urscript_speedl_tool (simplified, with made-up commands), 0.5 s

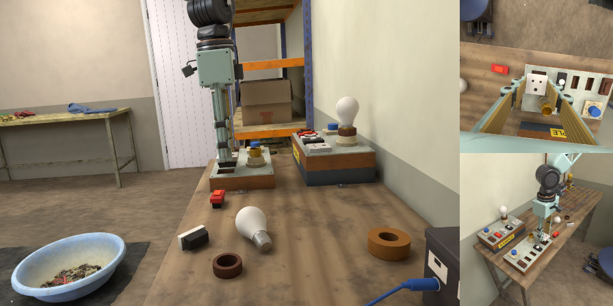R -27 192 808, 1 100 -1, 8 1 100, 52. Base. Camera 294, -2 25 97, 100 9 0

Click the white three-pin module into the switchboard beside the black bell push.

speedl(in_tool([0.011, 0.010, 0.012, 0.00, 0.00, -0.04]), a=5)
rq_move(192)
set_base([0.000, 0.000, 0.000])
